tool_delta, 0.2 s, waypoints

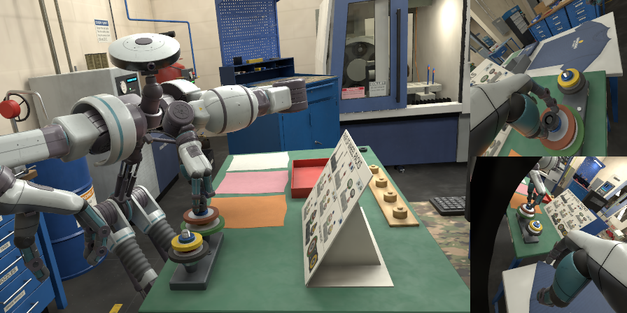R -328 320 581, 0 100 -1, 80 1 60, 58, tips 21 18 154, 30 97 155, 6 97 155. L -144 404 981, 0 100 0, -53 0 85, 5, tips 1 -38 153, 43 -73 155, 9 -55 87. Base. Camera 546, -3 28 96, 99 11 0

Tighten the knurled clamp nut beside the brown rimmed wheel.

R500500500500500500501t500500500i500500500m500500500 L499499501500500500504t499503500i502495500m500500499 B500500500
